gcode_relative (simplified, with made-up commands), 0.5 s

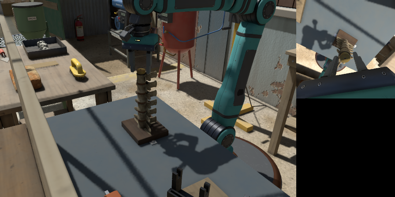R 478 45 260, 0 0 -100, 76 -65 0, 46. Camera 794 828 579, -36 -81 -46, -91 40 0

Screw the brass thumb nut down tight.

G91 G1 X-21.7 Y-1.0 Z46.5
